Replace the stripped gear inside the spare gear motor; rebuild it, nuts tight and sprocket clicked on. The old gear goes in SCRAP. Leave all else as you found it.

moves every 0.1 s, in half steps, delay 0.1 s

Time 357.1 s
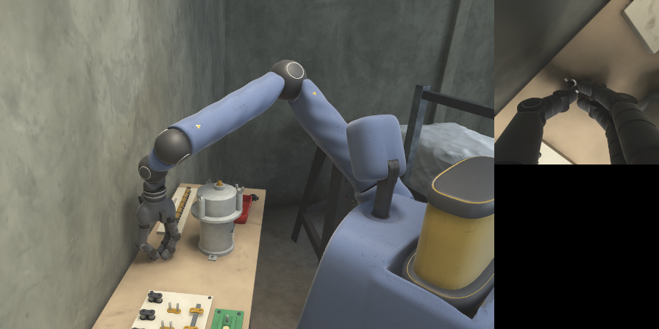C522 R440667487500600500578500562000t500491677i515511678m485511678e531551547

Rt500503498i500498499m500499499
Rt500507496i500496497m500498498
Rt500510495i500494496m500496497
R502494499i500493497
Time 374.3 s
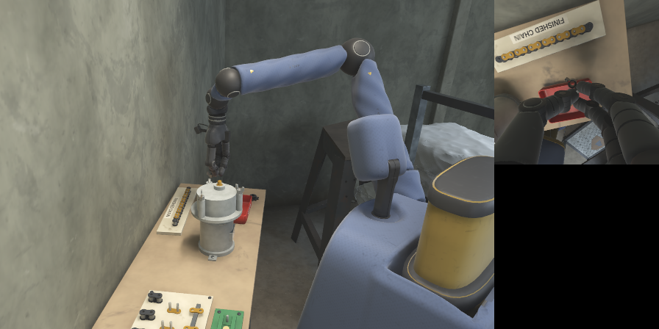C522 R476636571499600500541500591000t500493676i515509678m485504677e589534577

R506430395500498500500
R506430395
R504432396
R504434398
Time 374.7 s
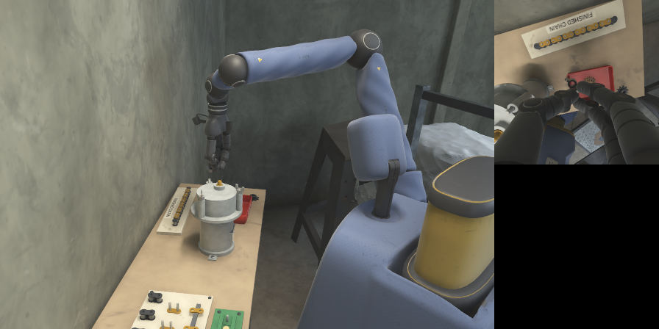C522 R478622549499600501540500592000t500493676i515509678m485504677e591527566

R504444406
R505456417499498498500
R503482433
R503508447
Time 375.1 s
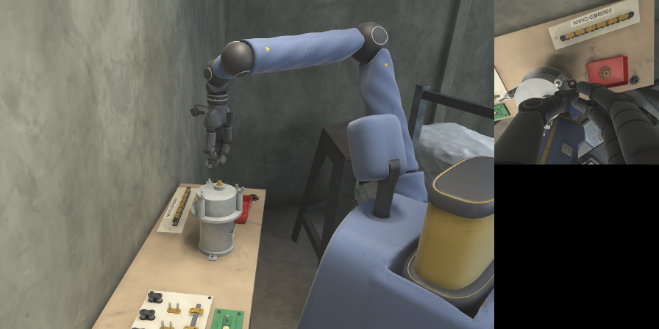C522 R479610530500600501540500592000t500493676i515509678m485504677e591522555

R502528470
R501532487
R501520494
hold
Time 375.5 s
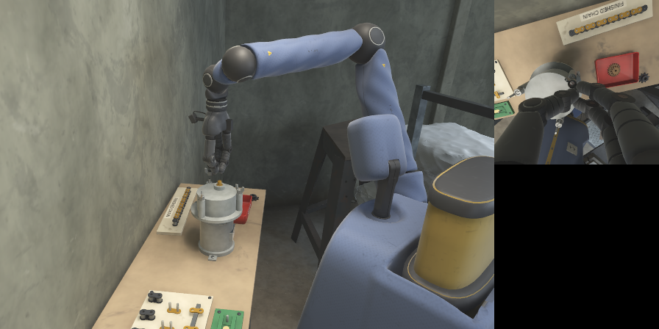C522 R479614522500600500539500592000t500493676i515509678m485504677e588523557

hold
R498502497
R496506498
R496508498
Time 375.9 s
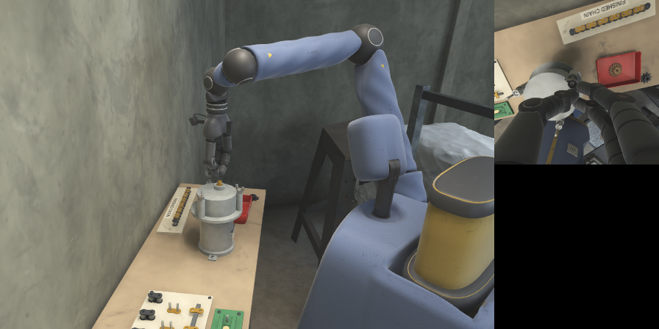C522 R479615522500600500539500592000t500493676i515509678m485504677e588524558

R498510497
R499510496500506500500
R499510496500514500500
R500506493500524500500e494506509
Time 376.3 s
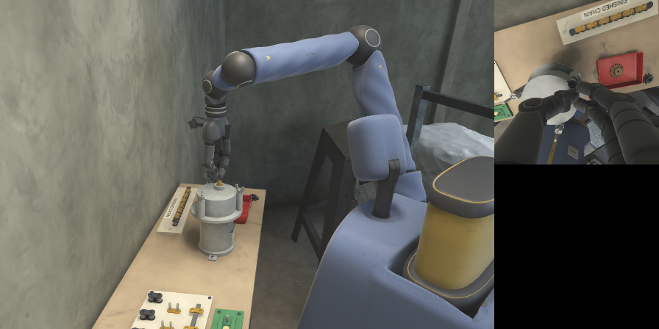C522 R478618522500600500541500591000t500493676i515509678m485504677e586525559

R499502491500534500500
R499500491500540500500
R499500491500538500500
R498500494500524500500
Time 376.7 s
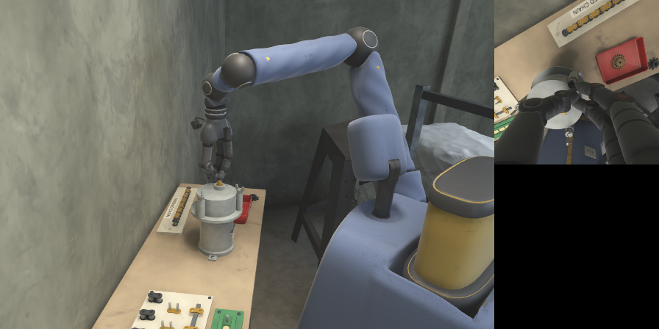C522 R478619521500600500560500580000t500493676i515508678m485504677e585526561

hold
hold
R499500496500508500500t500506497i500494497m500496498
R498500494500514500500t500502499i500498499m500498499
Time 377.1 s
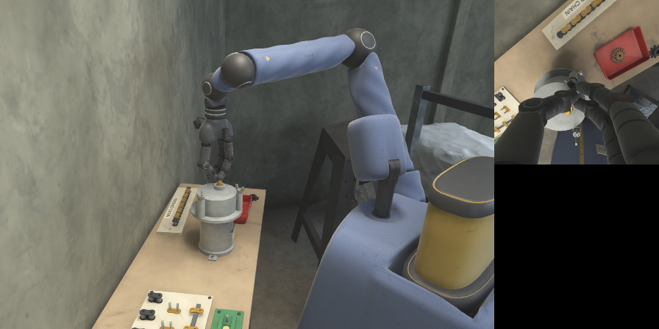C522 R478619521500600499568500573000t500493676i515508678m485504677e584527562

R499500496502510499500t500499500i500501500m500501500
Rt500498500i500502500m500502500
Rt500496500i500503500m500503500
R499498498t500495500i500504500m500504500
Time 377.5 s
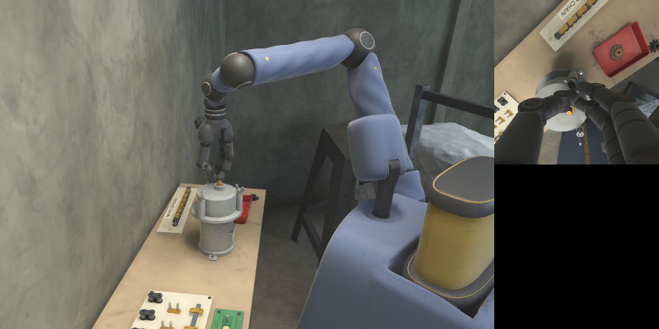C522 R478619520500600500573500568000t500492676i515510678m485506678e583527562

R499496506t500486500i500513500m500514500
R496494512t500477500i500518500m500520500
R488492518t500476500i500513500
R480494521t500482500m500510501
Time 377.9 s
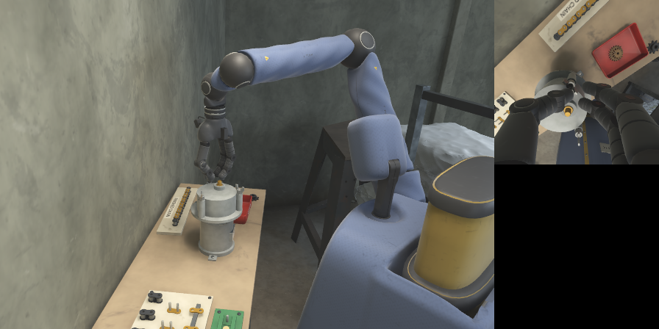C522 R478618522501600500573500568018t500479676i515521678m485518677e583527562

R483494528t500498500
R495496535501502502500t500505501
R510496537t500509501
R524498532t500509500
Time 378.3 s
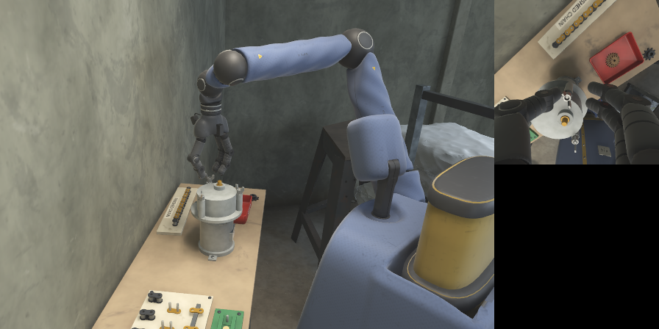C522 R475617528500600500573500568041t500464676i515528678m485527678e583527562

R532498515t500508499
R535498495t500507499
R534498475e522496504
R524498460t500502500e512496497
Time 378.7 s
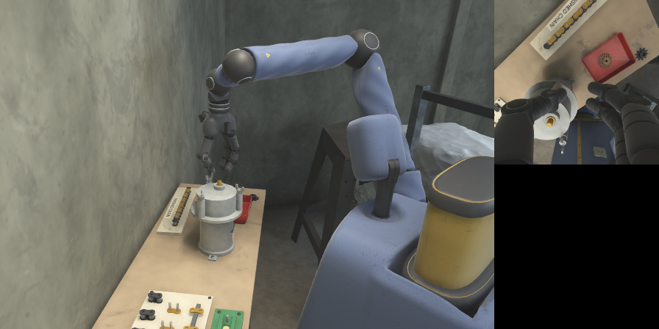C522 R481617533500600500574500568032t500473676i515528678m485527678e589528566

R508498454t500499500
R491500455t500497500
R475500466t500496501
R465500480t500495501
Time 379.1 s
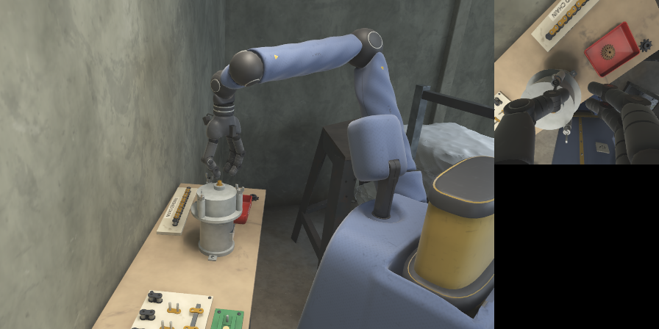C522 R483617525500600500574500567028t500477676i515528678m485527678e589527564

R463498503t500494501
R467498522t500493501
R479498536t500493501
R493500543500500500500t500496501
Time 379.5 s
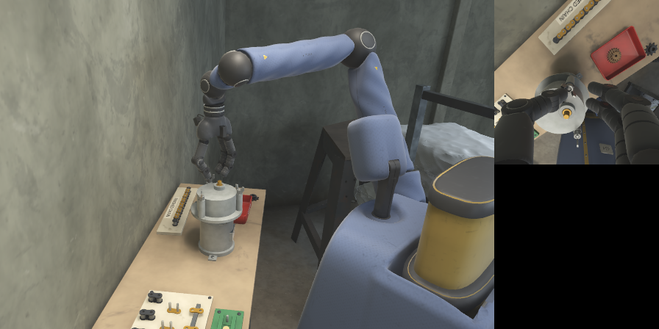C522 R477617524500600500574500568031t500474676i515528678m485527678e583527562

R511500538
R526498528t500502500
R534498508t500504500
R537498490t500505499
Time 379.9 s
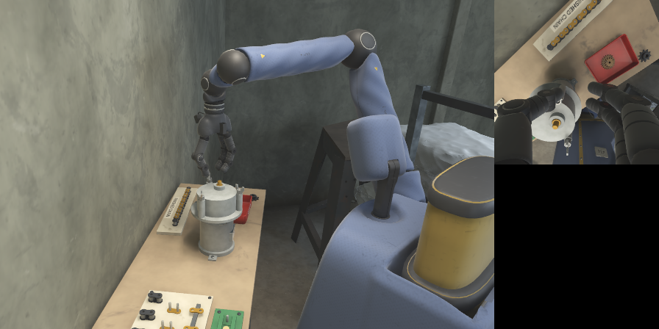C522 R478618532500600500573500568039t500466678i515528678m485527678e586528565

R529498471t500505499
R520498458t500504499
R502498453t500502500e493496490
R486500458
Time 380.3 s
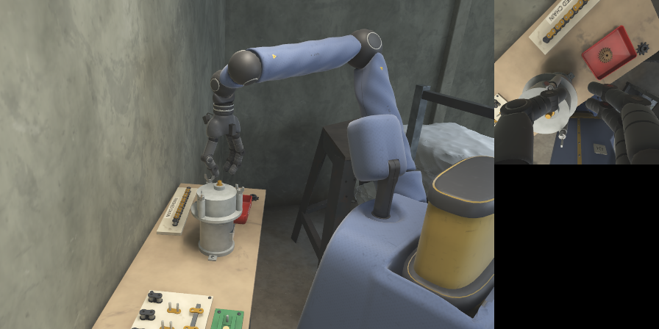C522 R484618528500600500574500568032t500472676i515528678m485527678e590527566

R471500471
R463500489t500497501
R465498509t500496501
R471498525t500495501
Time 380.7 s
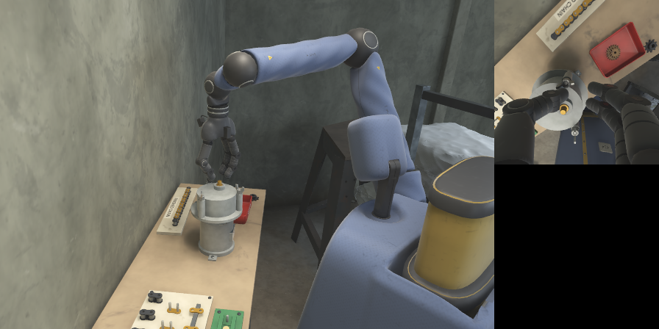C522 R479618523500600500573500568030t500475676i515528678m485527678e585527562

R482498538t500495501
R499500544t500497500
R519500538
R531498525t500502499
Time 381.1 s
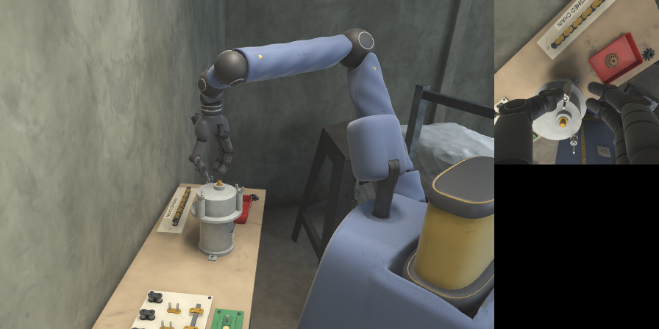C522 R475618529501600500573500568038t500467678i515528678m485527678e584527563

R536498503t500504499
R534498482t500505499
R524498464t500505499
R513498455e503496493
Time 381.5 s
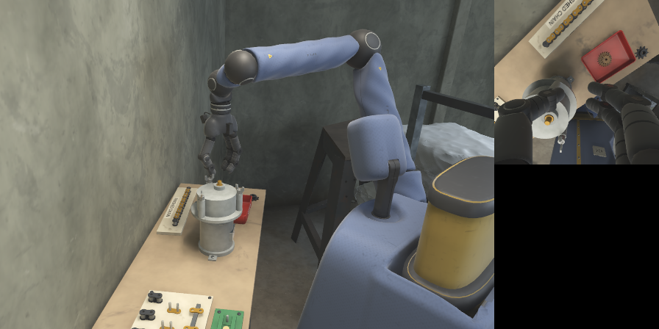C522 R482618532500600500573500568036t500469677i515528678m485527678e590528566

R498498453t500501500
R483500461
R470502477t500498501
R468502492t500496501
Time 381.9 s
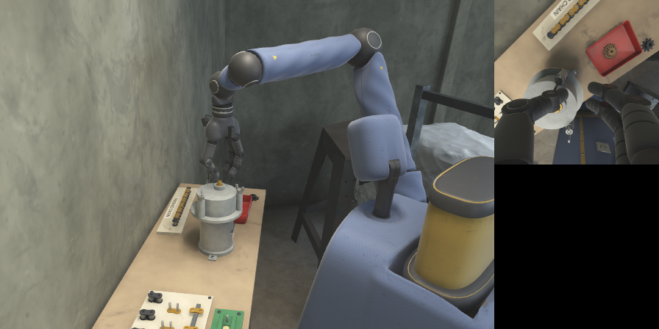C522 R482618523500600500574500568030t500475675i515528678m485527678e588527564

R472500505t500495501
R478500510t500495501
R486500514t500496501
R491498516t500497501
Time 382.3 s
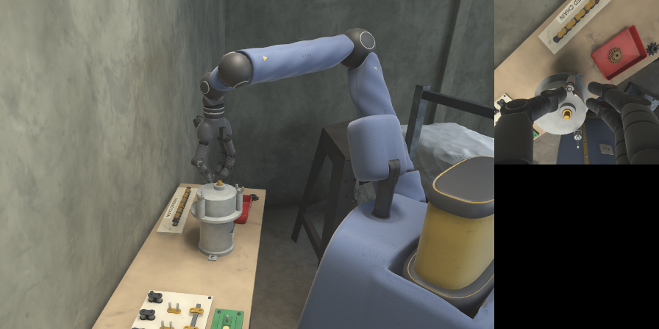C522 R477618523501600500573500568034t500471676i515528678m485527678e583527562

R497498514t500499501
R499498513t500501500
R502498513t500503499
R502498513t500504499
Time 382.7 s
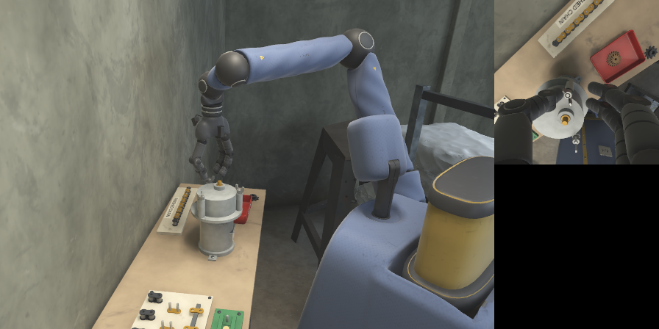C522 R476618526500600500573500568039t500466678i515528678m485527678e583527562

Rt500506499
Rt500508498
Rt500510498
Rt500511497
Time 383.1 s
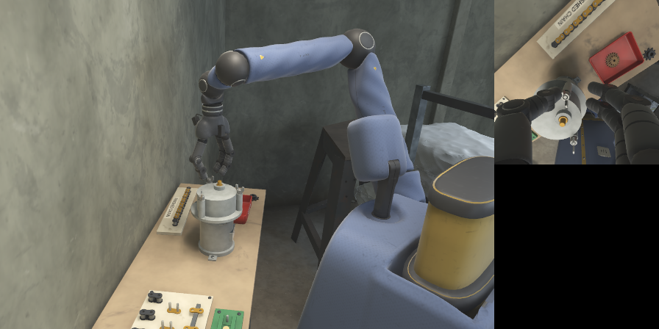C522 R476618528500600500573500569041t500464678i515528678m485527678e584527563

Rt500512497
Rt500513497
Rt500514497
Rt500514497
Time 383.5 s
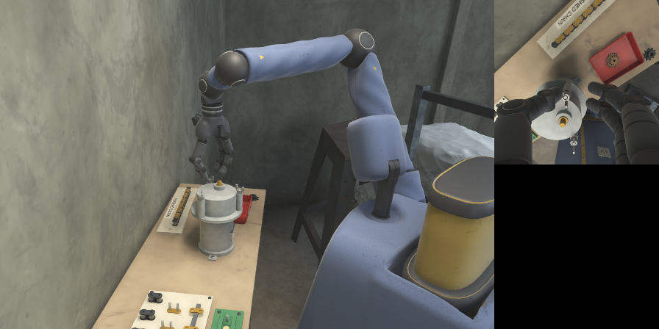C522 R476618528500600500573500569039t500466677i515528678m485527678e583527563

Rt500515496
Rt500515496
R499498496t500516496
R494496484
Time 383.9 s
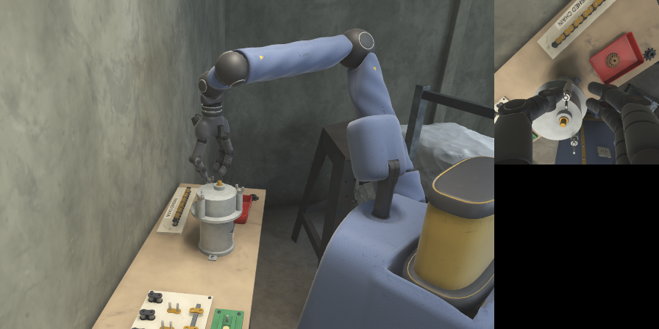C522 R475618527500600500573500569038t500467677i515528678m485527678e583527563

R495488482t500515496
R499474488t500511496
R502468496e512484478
R501470497t500501499e515482473
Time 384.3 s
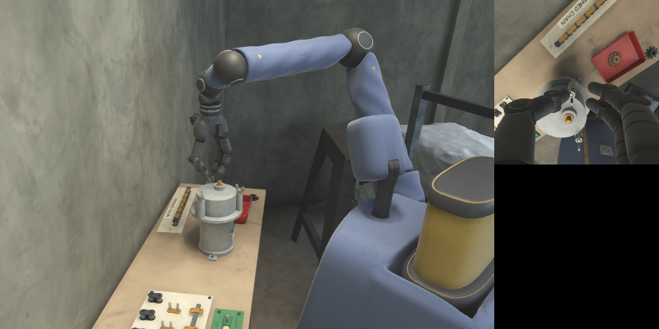C522 R474616525500600500573500568025t500480674i515528678m485527678e582527560

R499480496500502500500t500491503e510486479
Rt500489503
Rt500491503
hold
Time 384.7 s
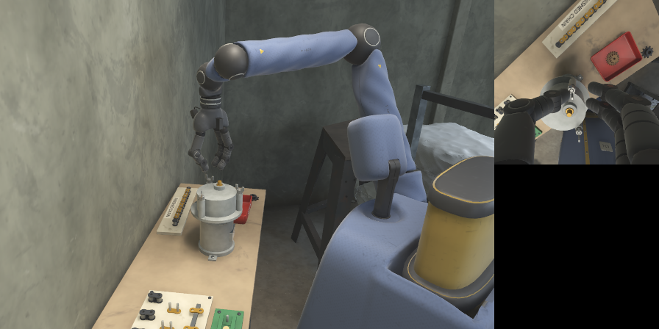C522 R474612525500600500574500567029t500476675i515528678m485527678e585523556

hold
Rt500495501i500504501m500504501
Rt500479505i500520505m500520504
Rt500460506i500542505m500539505
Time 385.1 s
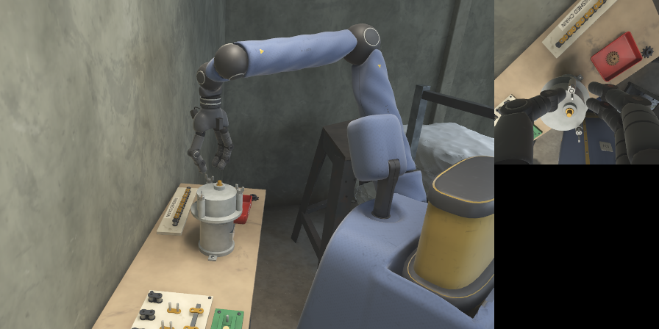C522 R474612525500600500574500567038t500469677i515530679m485530679e585523556

Rt500446499i500548500m500553499
Ri500542495
Rt500478494m500526494
Rt500490497i500512497
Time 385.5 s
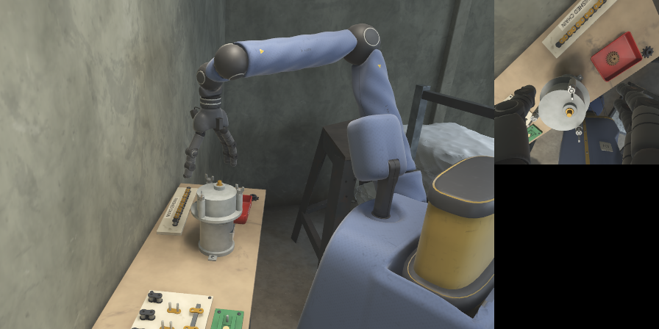C522 R474612525500600500574500567146t500414679i515583680m485583680e585523556

hold
Rt500499499i500500499m500500499
R506506508500504500500t500510500i500491500m500490500
R513516523500510500500t500512500i500489500m500487501
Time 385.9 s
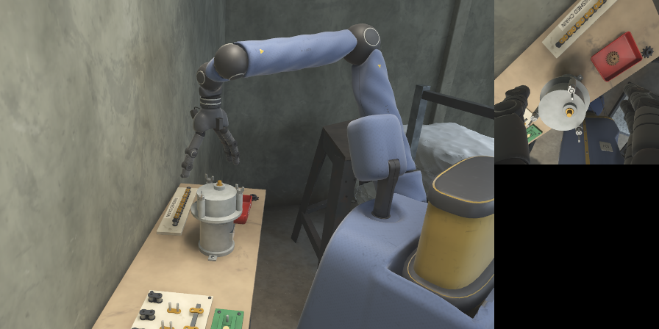C522 R475612525500600500574500567152t500410677i515589678m485589678e585523556

R524530539500518500500t500511500i500489500m500488500
R530540552500524500500t500508499i500489499m500489499
R538548564500528500500t500506499i500489499m500490499
R543554575502532499500t500505500i500489500m500489500
